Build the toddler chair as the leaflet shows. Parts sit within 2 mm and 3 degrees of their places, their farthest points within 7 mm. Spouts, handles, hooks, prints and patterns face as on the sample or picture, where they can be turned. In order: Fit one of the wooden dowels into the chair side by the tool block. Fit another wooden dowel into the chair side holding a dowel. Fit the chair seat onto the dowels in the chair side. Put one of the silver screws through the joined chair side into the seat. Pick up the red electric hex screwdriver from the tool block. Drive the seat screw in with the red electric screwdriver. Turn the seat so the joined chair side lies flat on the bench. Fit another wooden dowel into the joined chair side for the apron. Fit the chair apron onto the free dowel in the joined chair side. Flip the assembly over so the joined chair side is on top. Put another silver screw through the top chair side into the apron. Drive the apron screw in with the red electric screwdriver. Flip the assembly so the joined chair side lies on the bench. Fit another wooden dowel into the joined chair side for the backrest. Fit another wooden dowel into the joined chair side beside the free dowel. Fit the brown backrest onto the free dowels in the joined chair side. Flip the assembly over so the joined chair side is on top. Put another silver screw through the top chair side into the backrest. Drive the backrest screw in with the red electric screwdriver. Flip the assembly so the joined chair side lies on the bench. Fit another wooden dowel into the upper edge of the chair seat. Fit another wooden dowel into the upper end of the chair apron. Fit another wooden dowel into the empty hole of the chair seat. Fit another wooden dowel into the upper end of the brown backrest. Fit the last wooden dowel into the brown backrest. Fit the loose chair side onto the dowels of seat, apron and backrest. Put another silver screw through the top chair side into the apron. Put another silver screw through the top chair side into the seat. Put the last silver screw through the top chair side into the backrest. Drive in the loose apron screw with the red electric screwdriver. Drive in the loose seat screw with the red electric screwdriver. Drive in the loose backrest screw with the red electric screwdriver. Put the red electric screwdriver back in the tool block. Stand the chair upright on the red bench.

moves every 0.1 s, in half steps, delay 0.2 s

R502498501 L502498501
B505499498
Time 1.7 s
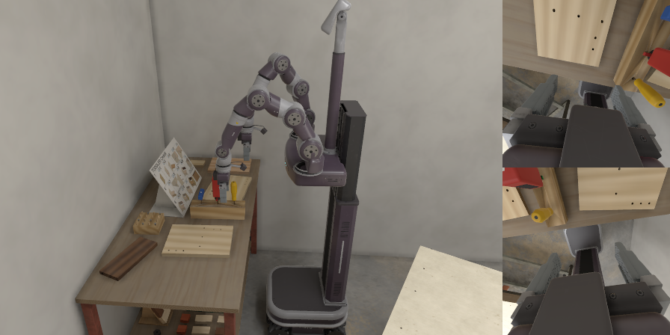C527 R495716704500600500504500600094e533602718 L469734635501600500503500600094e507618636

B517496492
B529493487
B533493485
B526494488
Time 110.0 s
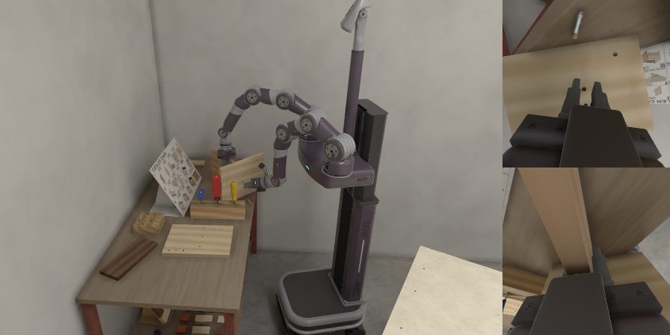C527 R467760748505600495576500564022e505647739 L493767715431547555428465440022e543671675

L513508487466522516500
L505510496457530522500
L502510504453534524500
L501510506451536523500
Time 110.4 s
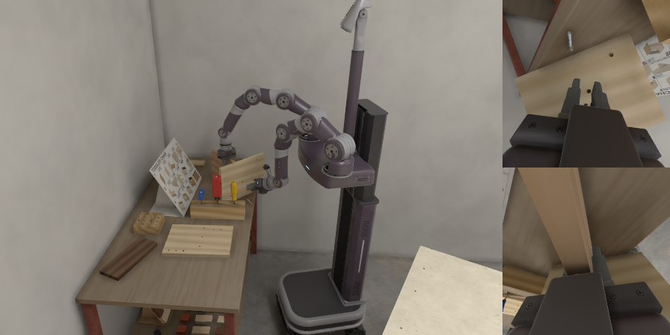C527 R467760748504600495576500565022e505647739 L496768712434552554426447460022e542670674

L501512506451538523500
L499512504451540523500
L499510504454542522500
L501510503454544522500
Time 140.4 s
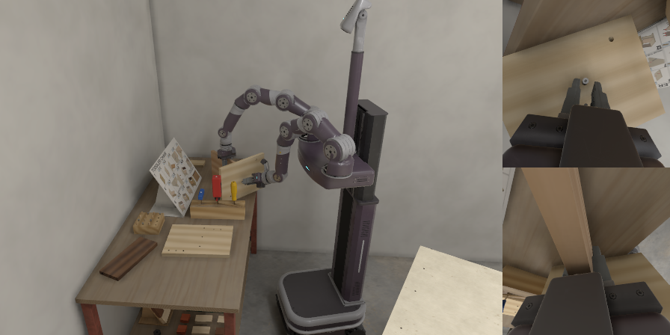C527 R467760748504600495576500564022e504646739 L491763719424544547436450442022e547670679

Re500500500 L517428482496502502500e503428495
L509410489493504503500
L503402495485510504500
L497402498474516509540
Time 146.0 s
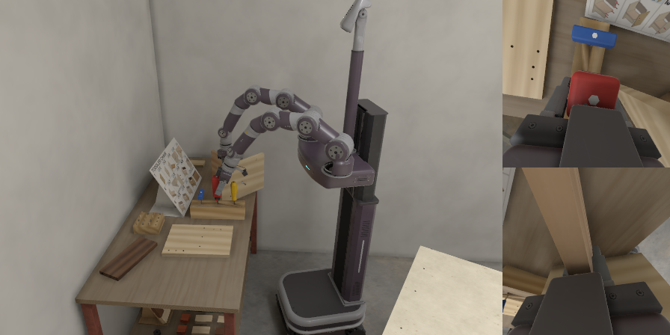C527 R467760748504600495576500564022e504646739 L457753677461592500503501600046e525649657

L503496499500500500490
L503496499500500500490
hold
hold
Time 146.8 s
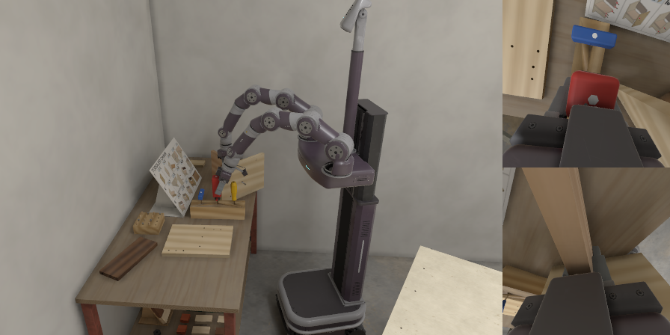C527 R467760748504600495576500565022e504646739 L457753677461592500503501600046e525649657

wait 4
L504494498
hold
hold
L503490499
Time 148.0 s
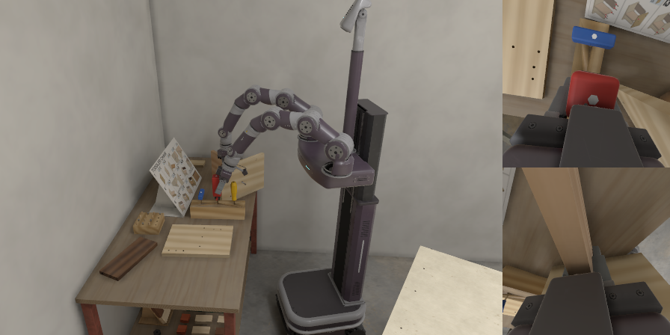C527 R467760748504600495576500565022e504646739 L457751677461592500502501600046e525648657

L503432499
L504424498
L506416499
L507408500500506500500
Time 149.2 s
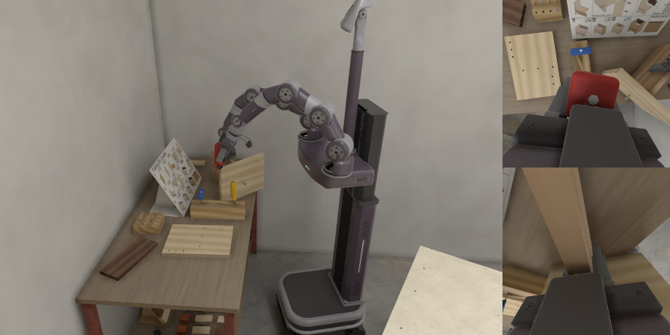C527 R467760748504600495576500564022e504646739 L463707676458590513536504593046e541615647

L533496447493522529500
L532502466488534526500
L532502485483546522500
L533502500478552522500
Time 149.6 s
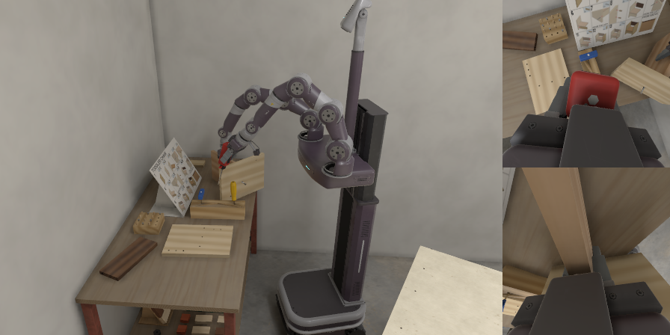C527 R467760748504600495576500564022e504646739 L470704665442579519549516586046e550607639

L535500509476554525500
L537498513478556526500
L541496515478556526500
L541496518480556527500
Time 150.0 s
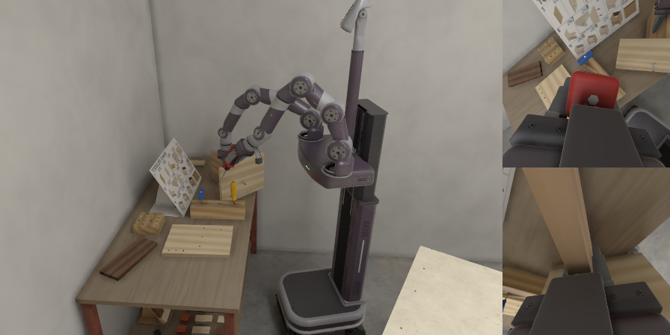C527 R467760748504600495576500564022e504646739 L476705664438572530573538557046e552606636

L542496520481556528500
L543494522483556532500
L545492523485554533500
L548490522486552536500
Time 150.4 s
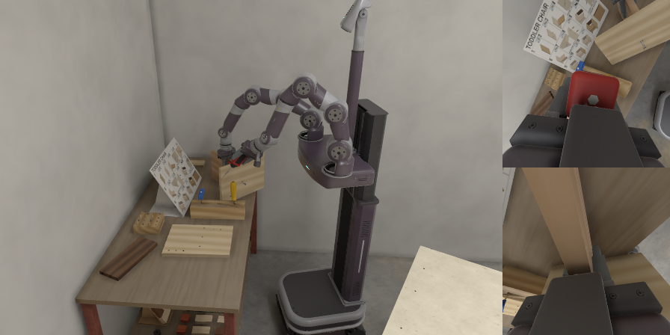C527 R467760748504600495576500564022e504647739 L483705668440567544579558521046e554606634

L548490522485552538500
L549496523487550542500
L551508522488548543500
L550524519489546546500
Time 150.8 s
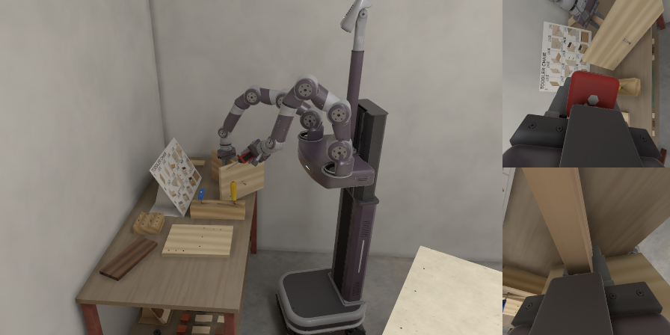C527 R467760748504600495576500564022e504647739 L494703674446557562558579478046e555607632

L551540517492544548500
L549552516493540550500
L551560514493538553500
L548564510495534552500
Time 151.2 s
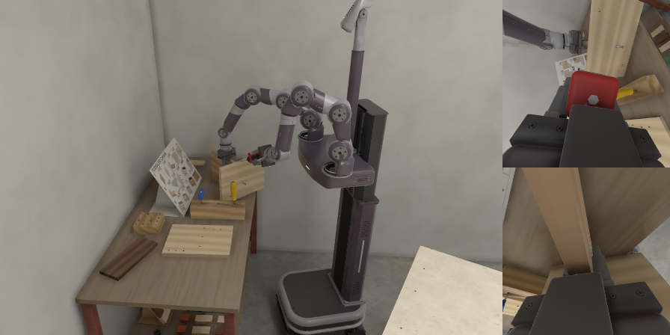C527 R467760748504600495576500564022e504647739 L505709679453545576516589457046e550616632

L545568508496530550500
L536578507497522541500
L527586503497516529500
L517596499498510518500
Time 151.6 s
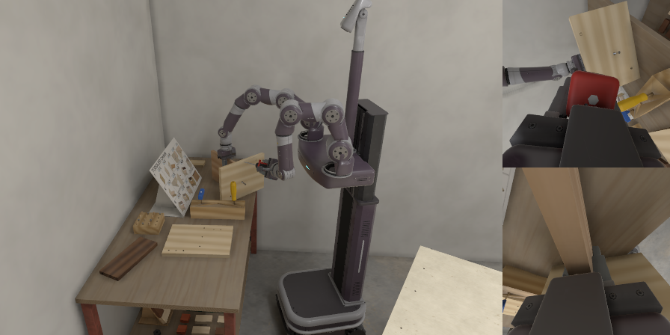C527 R467760748504600495576500564022e504647739 L515723683460531586469584456046e540636632

L510602499499504509500e429618506
L502598501499500504500e404616515
L498592503499500502500
L494566508
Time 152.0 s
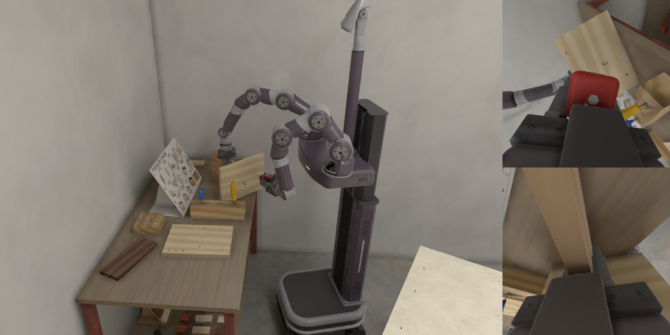C527 R467760748504600495576500564022e504646739 L518741684464525590453578459046e530661632

L492538512
L493520510
L494506508
L497498505
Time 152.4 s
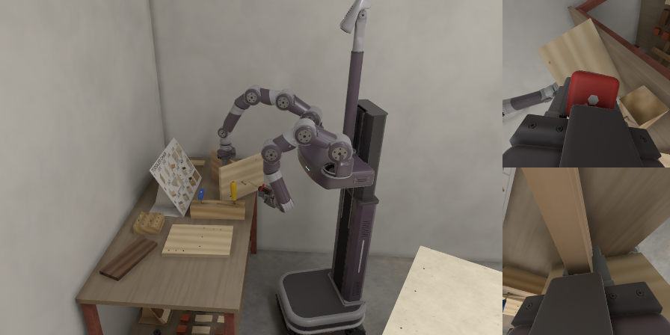C527 R467760748504600495576500565022e505647739 L517759686464525590451577459046e523677636

L500496500
hold
hold
hold
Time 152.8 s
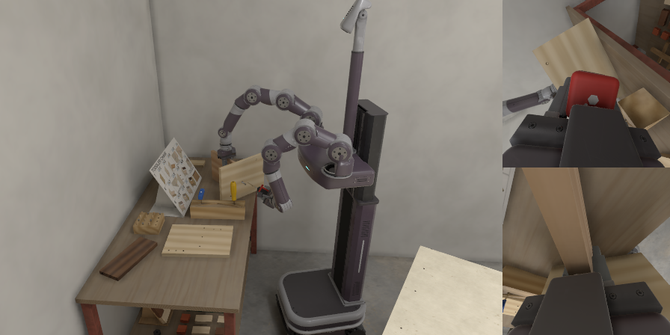C527 R467760748504600495576500565022e505647739 L516760688464525590451577459046e523678637

hold
hold
L503500499
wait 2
L502496497
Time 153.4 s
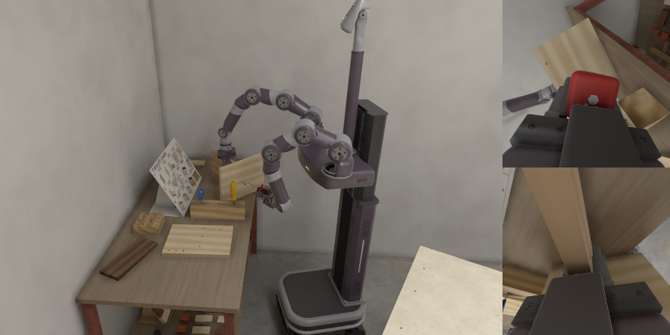C527 R467760748504600495576500565022e505647739 L516760688464525590452577459046e523678637

hold
hold
hold
hold
hold
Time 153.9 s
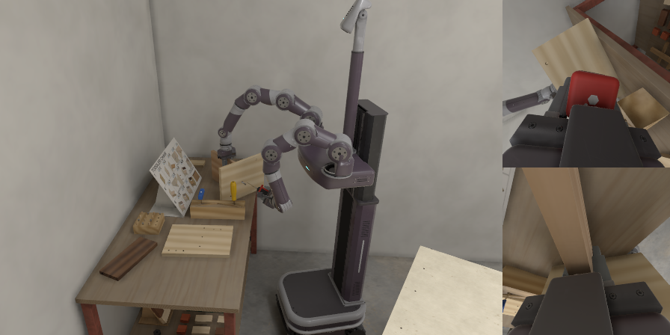C527 R467760748504600495576500565022e505647739 L515760688464525590452577459046e523678637

L503498499
L502502501
L499506502
L498510503
L498512503500502500500
L498510503
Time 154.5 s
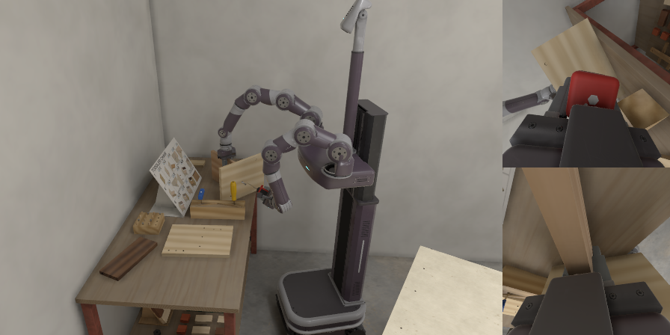C527 R467760748504600495577500564022e505647739 L515761688464525590452577459046e523679638

L499506502
L500502500
L500500500500500500500
hold
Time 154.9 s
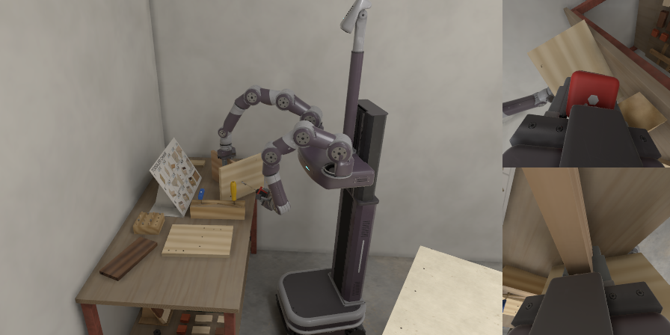C527 R467760748504600495576500565022e505647739 L514764689465526590451577459046e524682639

L504496498
hold
hold
hold
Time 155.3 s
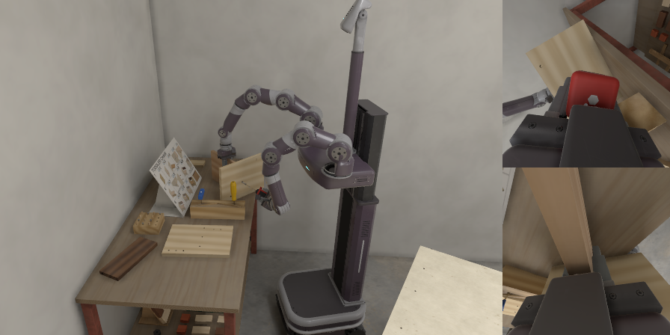C527 R467760748504600495576500565022e505647739 L514765689465526590452577459046e524682639

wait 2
L502498501
L501498503
L499498504
L501498506
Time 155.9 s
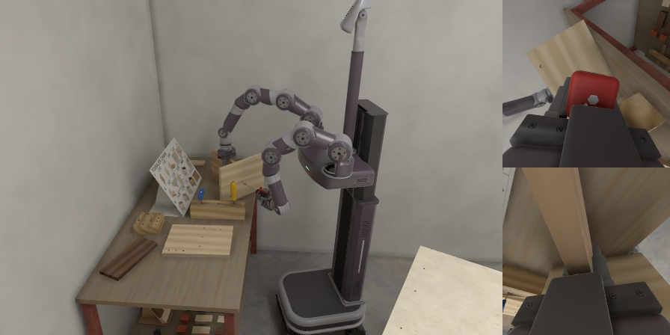C527 R467760748504600495576500564022e505647739 L514765690465526590452577459046e524682639

L501500506
L499500504
L499498504
L499498504
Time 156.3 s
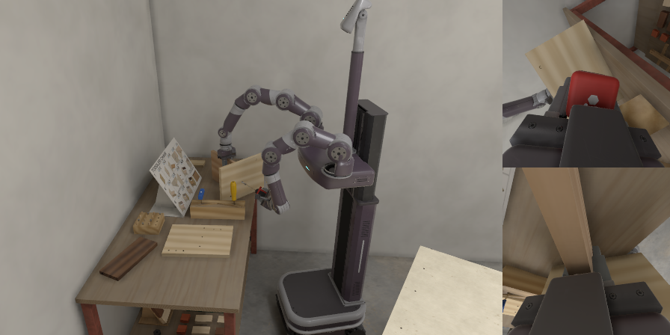C527 R467760748504600495576500565022e505647739 L513765691465526590451577459046e524682641

L499498504
L499498504
L498498506
L496498507
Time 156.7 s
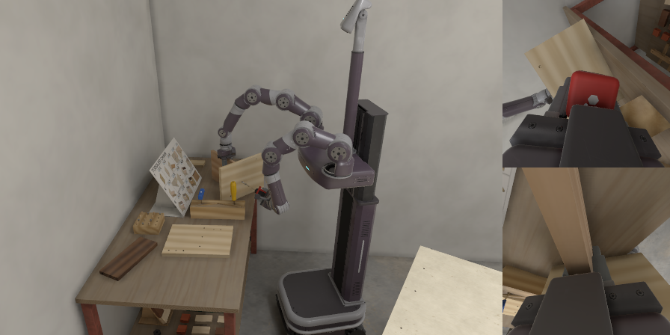C527 R466760748504600495576500565022e505647739 L513765692464525590451577459046e524683641

L496498507
hold
L496498507
hold
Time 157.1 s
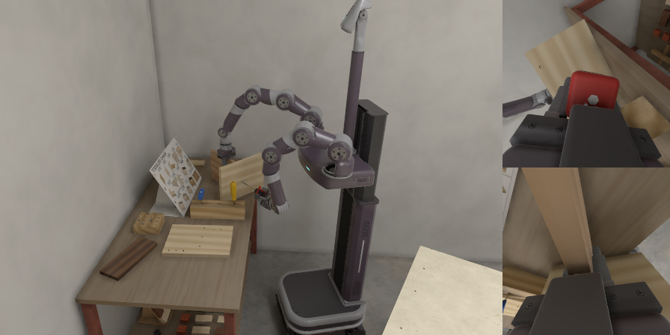C527 R466760748504600496576500565022e505647739 L512765692465525590452578460046e524683642

L494498506
hold
L496496507
hold
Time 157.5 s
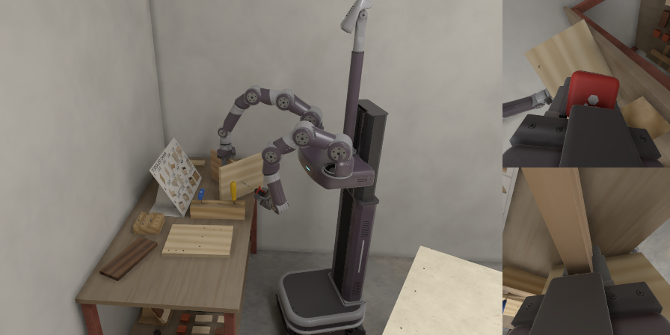C527 R466760748504600496576500565022e505647739 L512765693464525590452578459046e524683642

L494498508
hold
hold
hold
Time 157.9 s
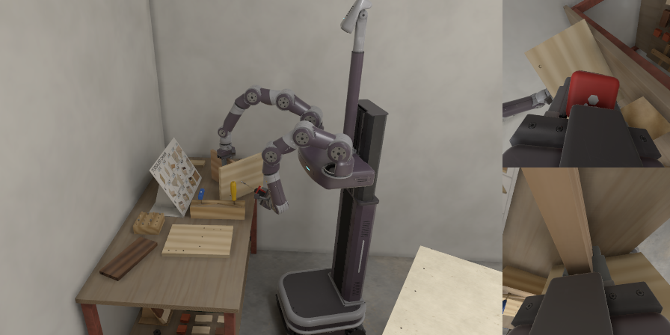C527 R466759749504600496576500565022e505647739 L512765693464525590452578460046e524683642

L494498508
hold
hold
L496498507
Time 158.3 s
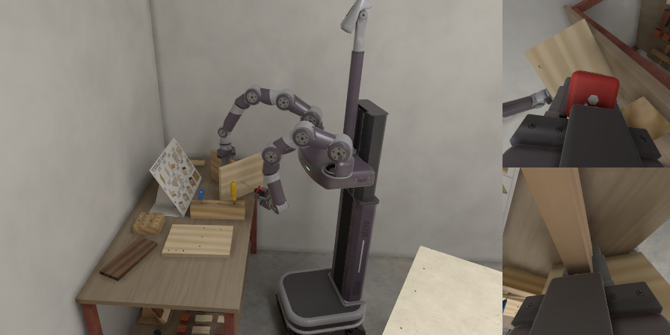C527 R466759749503600496576500565022e505646739 L512765693464525590452578460046e524683643

hold
hold
hold
hold
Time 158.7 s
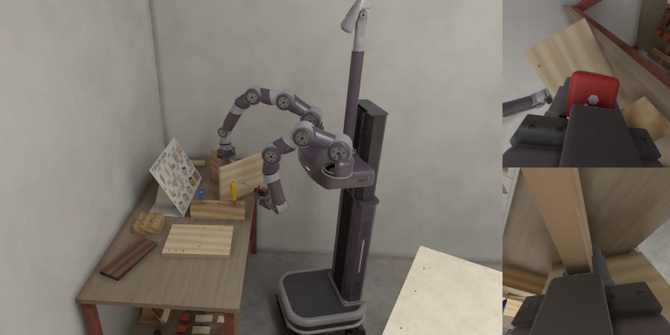C527 R466759749503600496576500565022e505646739 L511765693464524590452578460046e524683643

hold
hold
hold
hold
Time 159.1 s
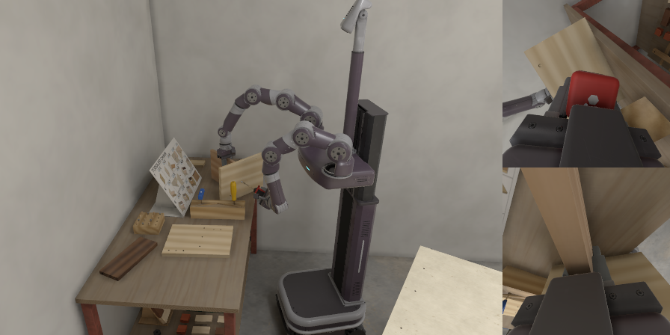C527 R466759749503600496576500565022e505646739 L511765694464524590452578460046e524683643

hold
hold
hold
hold
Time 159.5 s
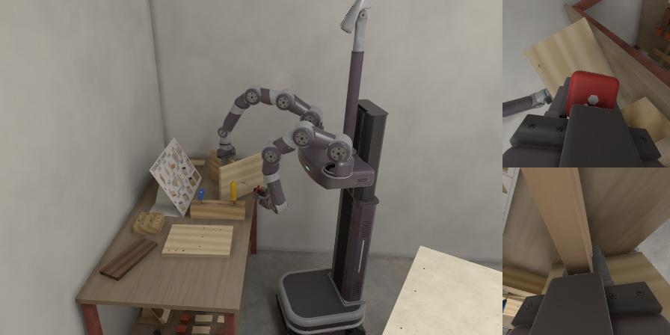C527 R466759748504600496576500565022e505646739 L511765694464524590452578460046e524683643

hold
hold
L502500501
L501500503
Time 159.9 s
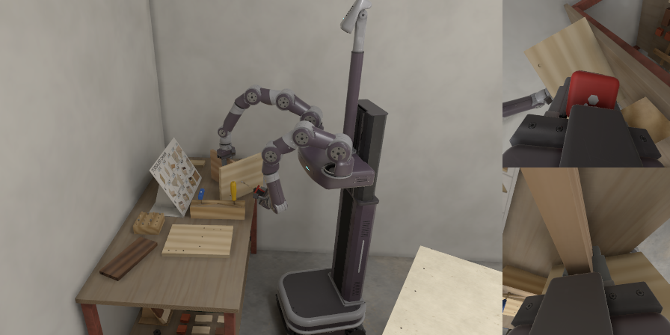C527 R466759748504600496576500565022e505646739 L511765694464524590452578460046e524683643

hold
hold
hold
L499500502
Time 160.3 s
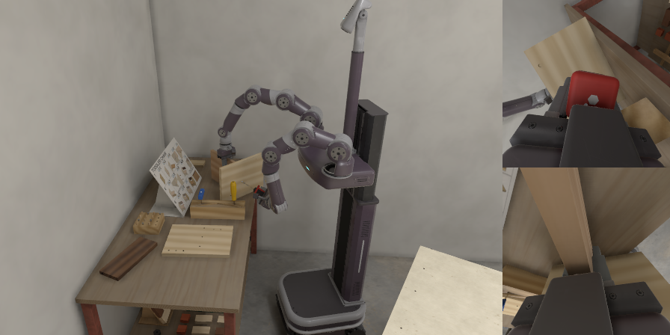C527 R466759748504600495576500565022e505646739 L511765694464524590452578460046e524683643

L498500503
hold
hold
L499500504
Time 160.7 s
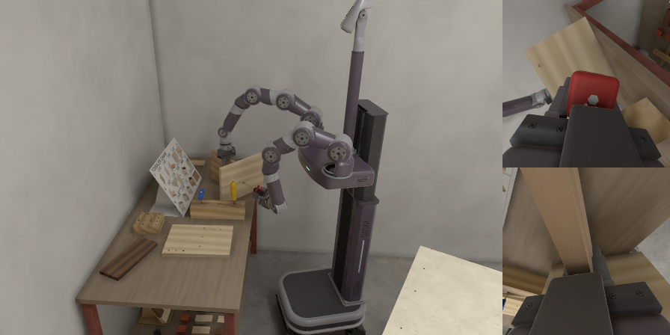C527 R466759748504600495576500565022e505647739 L511765694465524590452578461046e524683643

hold
L498500503
L497500505
hold
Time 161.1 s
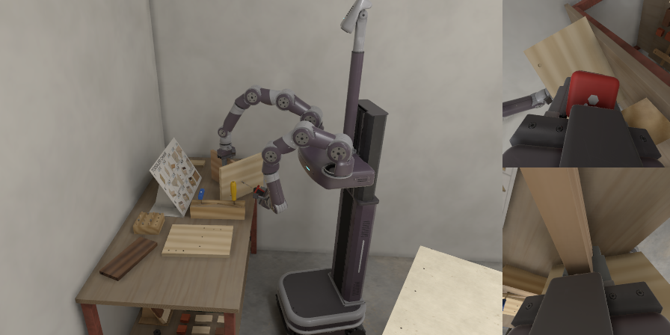C527 R466759748504600495576500565022e505647739 L511765694464524590452578460046e524683644

hold
L497500505
hold
L497500505
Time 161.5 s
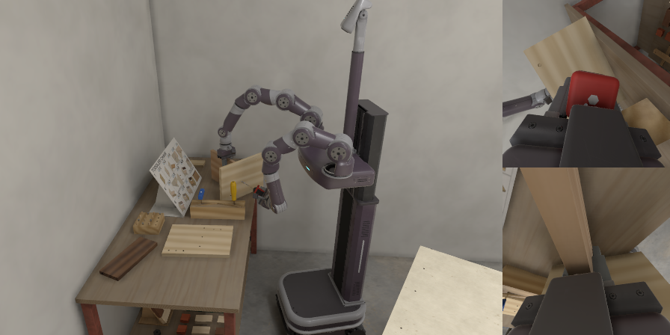C527 R466759748504600495576500565022e505647739 L510765695464524590452578461046e524683644

hold
L496500507
hold
hold
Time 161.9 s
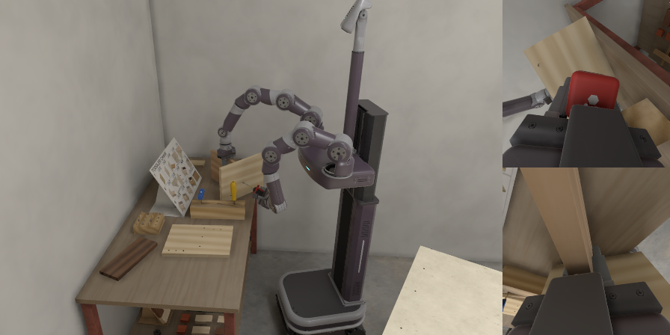C527 R466759748504600495576500565022e505647739 L510765695464524590452578461046e524683644

L496500507
hold
L496500507
hold
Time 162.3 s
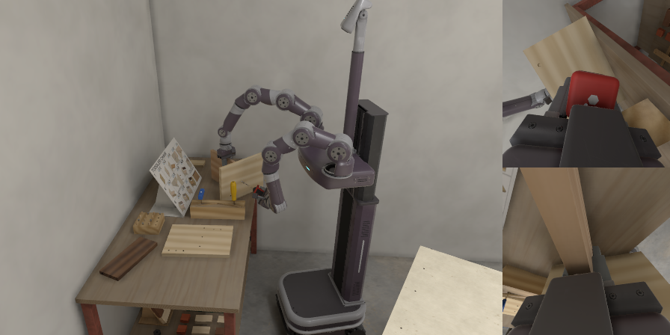C527 R466759748504600495576500565022e505647739 L510765695464524590452578461046e524683644

L496500507
hold
L496500507
L496500507
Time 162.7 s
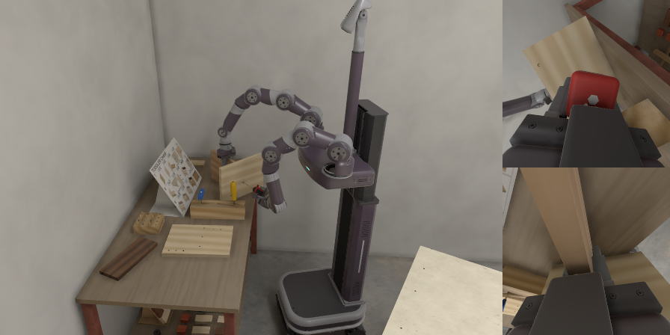C527 R466759748504600495576500565022e505647739 L510765695464524590452578461046e524683644

L494500508
hold
hold
L494500508
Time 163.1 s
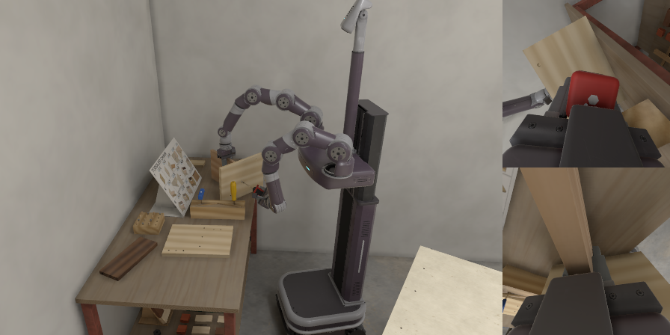C527 R466759748504600495576500565022e505647739 L510765695464524590452579461046e524683644

hold
hold
L494500508
hold
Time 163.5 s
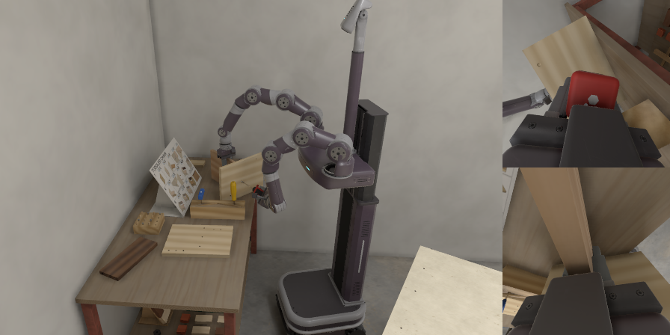C527 R466759749504600495576500565022e505647739 L510765696464524590452579461046e524683645

L494500508
L494500508
L494500508
L494500508
